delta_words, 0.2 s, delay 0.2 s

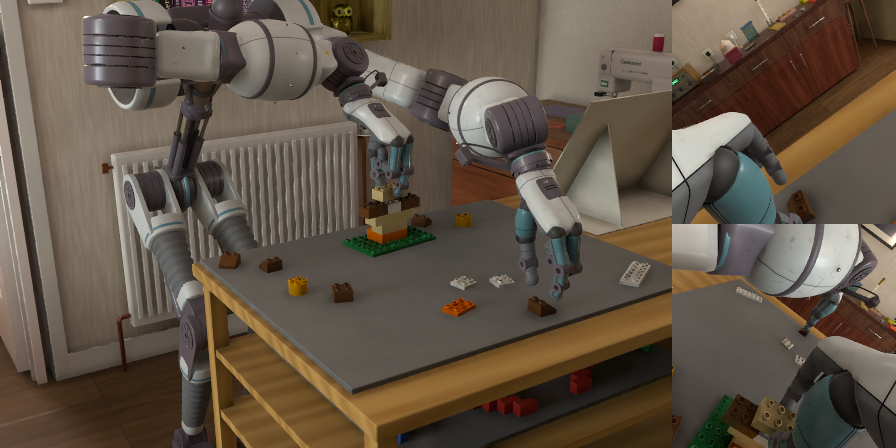R 92 422 1481, 0 100 -1, 59 -1 -80, 12, tips 21 36 153, 23 82 154, 9 55 79. L 311 485 1143, 0 100 0, -43 0 90, 22, tips 21 -29 153, 22 -87 155, 9 -54 92. Base. Camera 546, -1 32 95, 100 2 0

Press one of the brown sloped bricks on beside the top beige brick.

R down 1 cw 1 close 12t504523493i503479494m500501499 L left 1 down 2 near 1 open 1t500500500i500500500m500501500
